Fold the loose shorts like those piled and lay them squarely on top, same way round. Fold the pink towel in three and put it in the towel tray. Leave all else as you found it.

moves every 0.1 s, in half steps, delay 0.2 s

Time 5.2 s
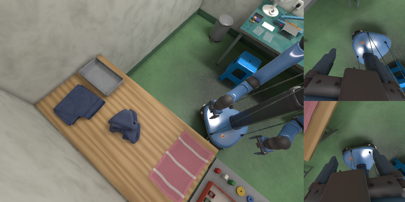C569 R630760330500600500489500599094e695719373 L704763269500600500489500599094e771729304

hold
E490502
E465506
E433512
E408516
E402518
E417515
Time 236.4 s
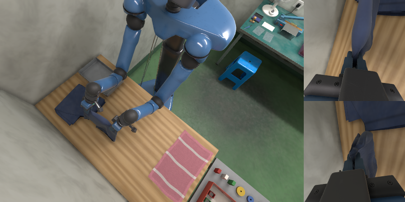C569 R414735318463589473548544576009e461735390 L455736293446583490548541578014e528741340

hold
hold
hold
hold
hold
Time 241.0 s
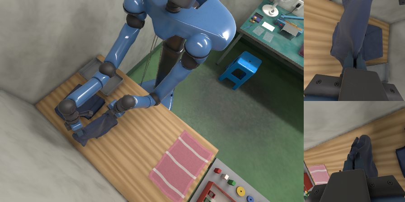C569 R412727281499591459437531571009e448697373 L448727312440580494439459568011e523742347

R528498487498480501500 L503498510508482504500
R528498490498482501500 L503498510508482504500
R526498491498484501500 L504498507508484504500
R519498495498488501500 L502498506505490503500
R510498497 L501498504501494502500
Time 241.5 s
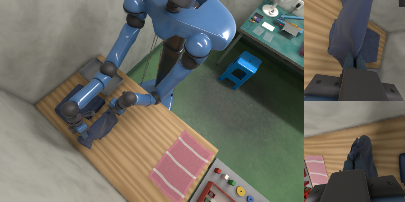C569 R420727277506591458423531556009e449695372 L449727315438578489429451551011e524744350

R504498499500496500500
L501498502
hold
hold
hold
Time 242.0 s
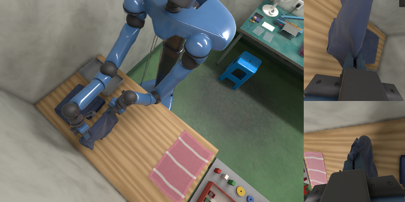C569 R422727276508591459421531552009e450694371 L449727316438578488428450547011e525745351

hold
hold
L501496502
hold
hold
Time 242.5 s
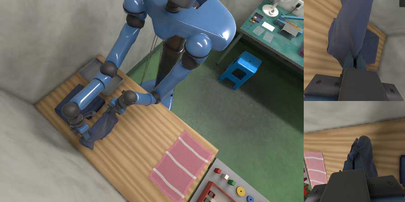C569 R422727276508591459421531552009e450694371 L449727316438578488428450547011e525745351

hold
hold
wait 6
B501495500
B502483500
B504467500
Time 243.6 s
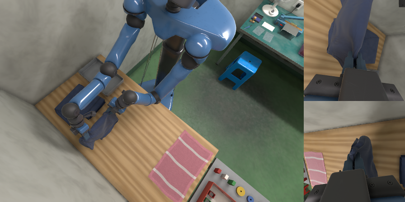C569 R422727276508591458421531552009e450694371 L449727316438578488428450547011e525745351

B505454500
B506447500
B507447500
L500498503 B506454500
R509498495498500501500 B504468501
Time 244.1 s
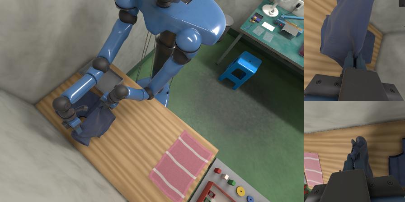C569 R410727284508591459420530552009e435694381 L437727324438577488428449547011e509745361

B502485501
R515498493 L515496493503500503500
hold
hold
hold
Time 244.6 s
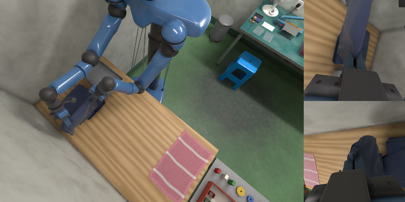C569 R393727295508590458421532552009e422695390 L419727335438578488427450547011e496745369

hold
hold
hold
hold
L504498499
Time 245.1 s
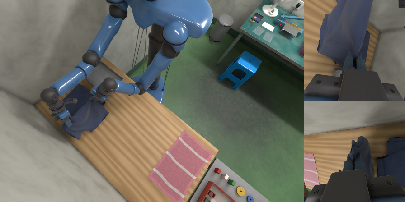C569 R394727295508590458421531552009e422695389 L420727334438578488428449547011e497745369

hold
hold
hold
hold
hold
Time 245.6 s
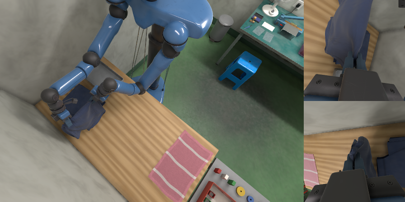C569 R394727294508590458421531552009e422695389 L421727334438577488428449547011e497745369

hold
hold
hold
hold
hold
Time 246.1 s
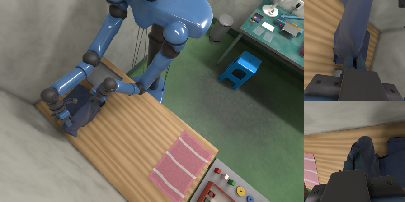C569 R394727294508590458421531552009e422695389 L421727334438577488428449547011e497745369

hold
hold
hold
hold
hold
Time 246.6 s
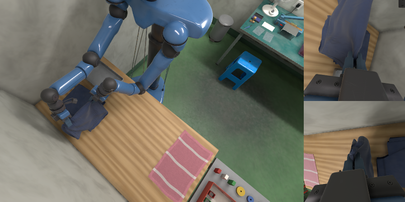C569 R394727294508590458421531552009e422695389 L421727334438577488428449547011e497745369

hold
hold
hold
hold
hold
